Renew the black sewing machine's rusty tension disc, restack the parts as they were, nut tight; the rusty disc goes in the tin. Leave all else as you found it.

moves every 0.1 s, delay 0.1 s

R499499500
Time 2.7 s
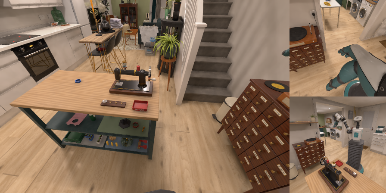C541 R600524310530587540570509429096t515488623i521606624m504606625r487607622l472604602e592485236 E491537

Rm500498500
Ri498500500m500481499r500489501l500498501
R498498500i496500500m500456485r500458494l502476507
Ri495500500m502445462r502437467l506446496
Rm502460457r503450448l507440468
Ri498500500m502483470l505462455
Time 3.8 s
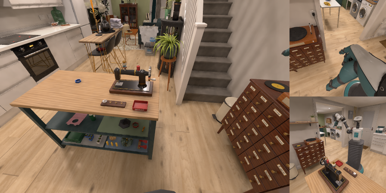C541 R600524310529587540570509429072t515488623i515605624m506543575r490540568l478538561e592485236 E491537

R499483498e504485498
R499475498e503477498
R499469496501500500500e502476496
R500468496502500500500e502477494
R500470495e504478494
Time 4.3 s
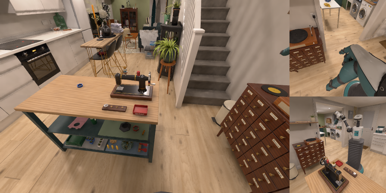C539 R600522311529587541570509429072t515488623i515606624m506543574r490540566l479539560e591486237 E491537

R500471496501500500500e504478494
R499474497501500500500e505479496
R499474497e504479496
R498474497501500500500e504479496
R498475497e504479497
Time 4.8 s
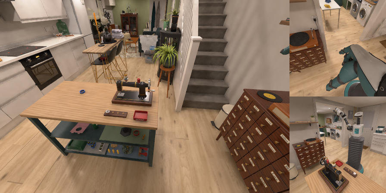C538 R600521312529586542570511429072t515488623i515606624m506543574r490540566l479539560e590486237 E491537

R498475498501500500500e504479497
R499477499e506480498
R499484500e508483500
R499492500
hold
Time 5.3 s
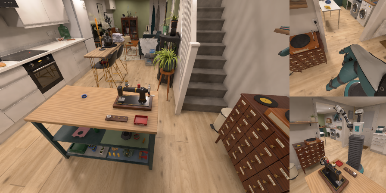C537 R600522313529585543570512430072t515488623i515606624m506543574r490540566l479539560e591487237 E491537

hold
hold
hold
R497499502501500501500
R496505510506500505500
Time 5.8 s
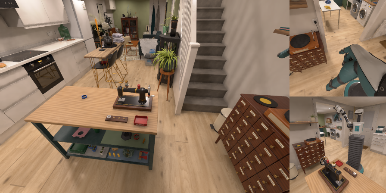C537 R600523313529585543570512430072t515488623i515606624m506543574r490540566l479539560e591486237 E491537

R494511519511500510500
R493514524513500513500
R491514524513501514500
R490513523513502514500
R488512523513502514500
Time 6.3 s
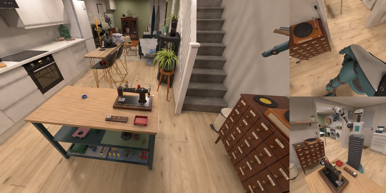C537 R597529322515580558565536433072t515488623i515606624m506543574r490540566l479539560e596490239 E491537

R488510522513502515500
R487509521512503516500
R488508520512504516500
R487507519511504515500
R487506518510504515500
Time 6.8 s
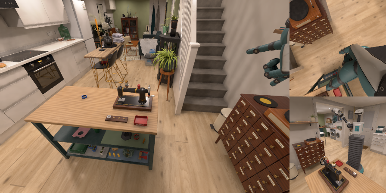C537 R591534333499568573548564440072t515488623i515606624m506543574r490540566l479539560e603496243 E491537

R486505518510505516500
R487504518509505517500
R487503517509506517500
R488502516508506517500
R487502516508506517500
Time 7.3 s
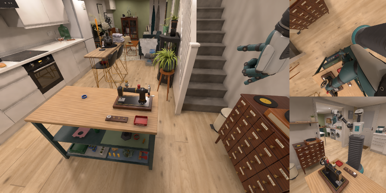C537 R584536343488553584520584449072t515488623i515606624m506543574r490540566l479539560e610504246 E491537

R488501515507506517500
R488500515507506517500
R488499514506506517500
R488498514506506518500
R489498513505507518500
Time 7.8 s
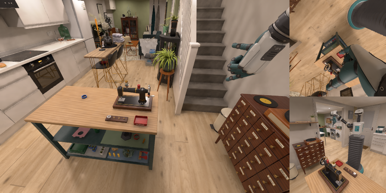C537 R579537349484541590493590457072t515488623i515606624m506543574r490540566l479539560e614510248 E491537

R490497513505507518500
R490497513504507517500
R490496512504507518500
R491496512503507518500
R492495512503507518500
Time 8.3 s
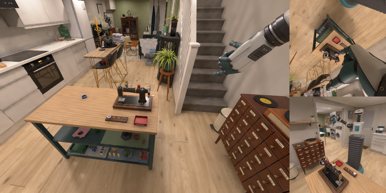C537 R575535355484530594461586466072t515488623i515606624m506543574r490540566l479539560e618516251 E491537

R493495512503507518500
R493495511502506518500
R493495510502506519500
R494495510501507519500
R495494510501507518500
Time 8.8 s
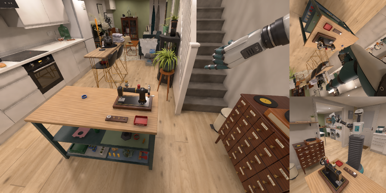C537 R572533361487523596433570474072t515488623i515606624m506543574r490540566l479539560e621524254 E491537

R496494510501506518500
R496494510501506518500
R497494510500506518500
R498494510500506518500
R498494509500506519500
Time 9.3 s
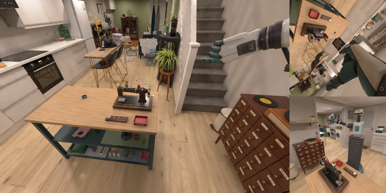C537 R571531365491520598413546483072t515488623i515606624m506543574r490540566l479539560e623531256 E491537

R498494509499506519500
R499494509499506519500
R500495509499506518500
R500495508499505518500
R500496506499503512500
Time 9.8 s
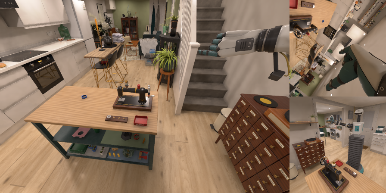C537 R572529370495519598401513492072t515488623i515606624m506543574r490540566l479539560e625541259 E491537

hold
hold
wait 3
R498498500
R497497500
hold
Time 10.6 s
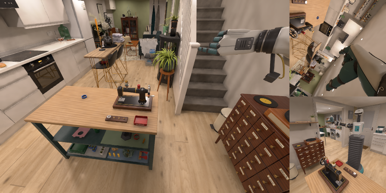C537 R572529371495519598401509493072t515488623i515606624m506543574r490540566l479539560e625541259 E491537

hold
R498498500
hold
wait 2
R499497501500501502500
R500496503501502504500
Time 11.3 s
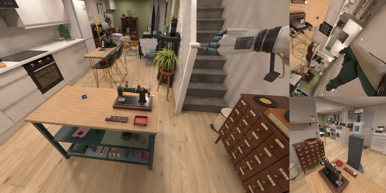C537 R572528371495519598401508493072t515488623i515606624m506543574r490540566l479539560e625541259 E491537

R501495505502503507500
R502494506503503510500
R504492508504504513500
R506491509504505515500
R507489510504506518500
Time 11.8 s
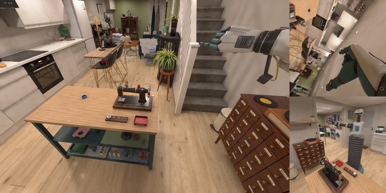C537 R574526374498514599400491499072t515488623i515606624m506543574r490540566l479539560e625548261 E491537

R508489511505506521500
R510489512505507523500
R512490513506507526500
R514490513505507529500
R515492513505507531500
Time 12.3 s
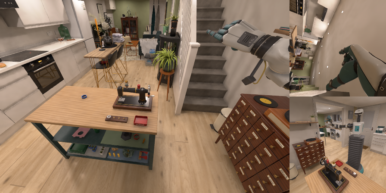C537 R580521379504507600413451508072t515488623i515606624m506543574r490540566l479539560e623564266 E491537

R517493514505508532500
R517496514505508534500
R518499514504507536500
R517504514504507537500
R516507514503506538500
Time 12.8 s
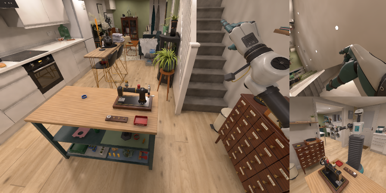C537 R589520385512506599450414511072t515488623i515606624m506543574r490540566l479539560e617580272 E491537

R514512514503506540500
R511515514502505540500
R507519514502505540500
R503523513501505540500
R499527512500505540500
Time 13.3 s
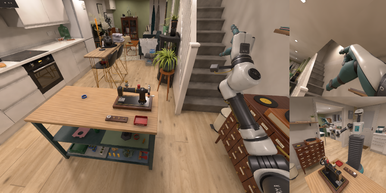C537 R596529392514512598515402510072t515488623i515606624m506543574r490540566l479539560e600599284 E491537

R495532512498504540500
R491536511497504540500
R488540510495505540500
R486543508494507538500
R486546505491507535500
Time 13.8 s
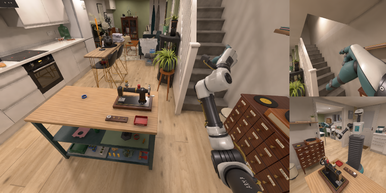C537 R593547398509525596574433511072t515488623i515606624m506543574r490540566l479539560e577610294 E491537

R486547502490508531500
R487545498488508528500
R487544495488509525500
R487541493487508522500
R487539492488508519500
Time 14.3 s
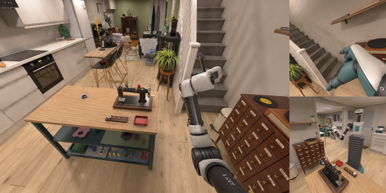C537 R587571398504545589597478507072t515488623i515606624m506543574r490540566l479539560e560613298 E491537

R487534491488507516500
R488531489489507514500
R489525489490506511500
R491521490491505510500
R492516492493504508500
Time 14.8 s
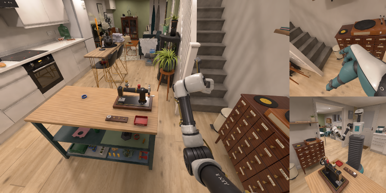C537 R581588393501561579600503497072t515488623i515606624m506543574r490540566l479539560e553614298 E491537

R493512493495503506500
R494508494496502504500
R496504496
hold
hold
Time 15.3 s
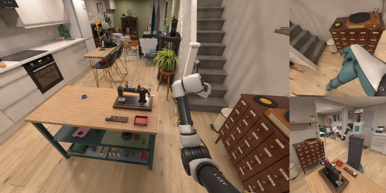C537 R579594391498567574599510493072t515488623i515606624m506543574r490540566l479539560e550614298 E491537

hold
hold
hold
R500497498
R500497497
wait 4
B503503500
B507509500
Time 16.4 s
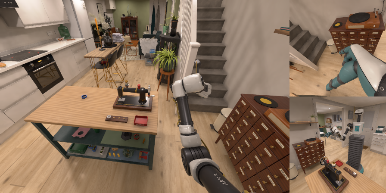C537 R579593390498567574599510493072t515488623i515606624m506543574r490540566l479539560e551614298 E491537

B513516499
B517523499
B522529499
B527534499
B531539499
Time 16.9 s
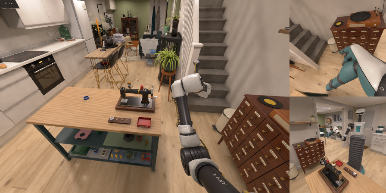C537 R578593390498567575599510493072t515488623i515606624m506543574r490540566l479539560e547614300 E491537

B535544499
B538548499
B541551498
B542554498
B545557498
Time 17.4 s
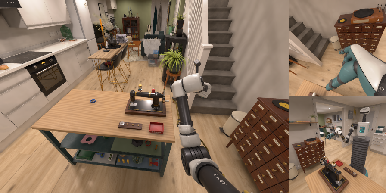C537 R579593390498567574599510493072t515488623i515606624m506543574r490540566l479539560e550614298 E491537

B546559499
B546559499
B547560498
B547559498
B545557498
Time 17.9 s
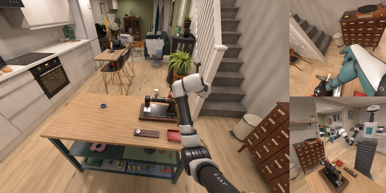C537 R579593390498567574599510493072t515488623i515606624m506543574r490540566l479539560e551614298 E491537

B544556498
B542553498
B539549499
B537546499
B533542499
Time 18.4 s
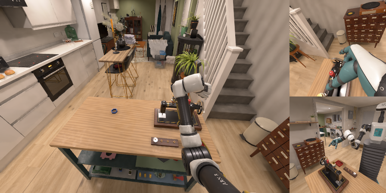C538 R580593390499567574599510493072t515488623i515606624m506543574r490540566l479539560e552614298 E491537

B529537499
B524532499
B520526499
B515520499
B511513499
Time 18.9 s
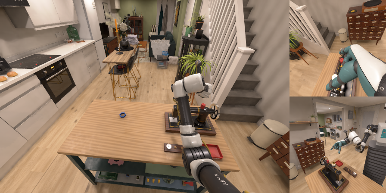C538 R580593390499567574599510493072t515488623i515606624m506543574r490540566l479539560e552614298 E491537

B506507500
hold
hold
hold
hold
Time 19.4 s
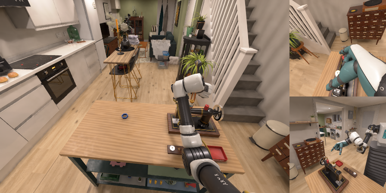C538 R580593390498567574599510493072t515488623i515606624m506543574r490540566l479539560e552614298 E491537

hold
hold
hold
hold
hold
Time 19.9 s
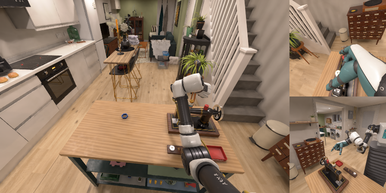C537 R579593390498567574599510493072t515488623i515606624m506543574r490540566l479539560e551614298 E491537

hold
hold
E490503
E465510
E431520
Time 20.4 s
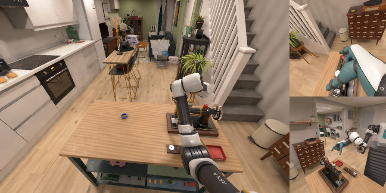C538 R573593393496567574599510496072t515488623i515606624m506543574r490540566l479539560e548614300 E488538

E399529
E381534
E382534
E403528
E437518
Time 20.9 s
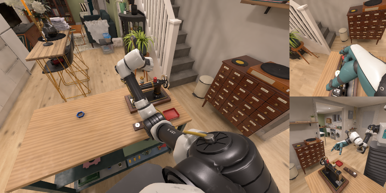C546 R486590408461567563589510544072t515488623i515606624m506543574r490540566l479539560e509611315 E460546

hold
hold
hold
hold
hold
hold
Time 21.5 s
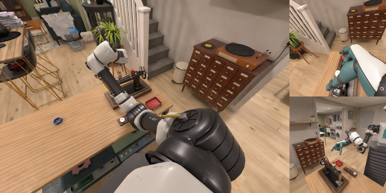C549 R458589404451567556581510558072t515488623i515606624m506543574r490540566l479539560e495610315 E451549

R499505501496498495500t500505501i500495501
R497511504491496490500t500512501i500489501
R496515506487494486500t500514501i500486501
R496514506487494485500t500513500i500486500
R496514505487494485500t500510500i500494500
R497513505487494485500i500494500
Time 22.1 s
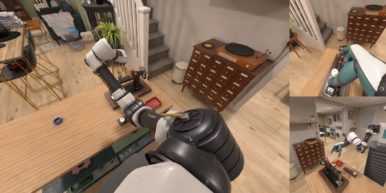C549 R457595406460581543578506562049t515503624i515590625m506543574r490540566l479539560e492606318 E451549

R497513504487493485500t500505500i500494500
R497513505486493484500t500514499i500484499m500500497r500500497l501501498
R496514505486494485500t500501500i499500500m501500500r500500499l500501500
R495514505487494485500t500497500m500500501r500500501
R496516504487494485500l500500501
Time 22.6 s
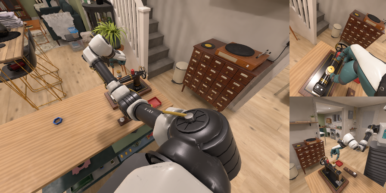C549 R456603408480596519572502569029t515516624i515577625m506544573r490540565l479539559e486596323 E451549

R496517503488494486500r500500501
R498518502491496489500
R499517501494497493500
R500511500
hold
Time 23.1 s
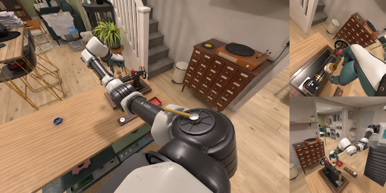C549 R455613410500600500566500575039t515510624i514584625m506544574r490540566l479539560e481587325 E451549

hold
hold
R500502498t500513500i501488500
R499506498
Rt500512500i500488500
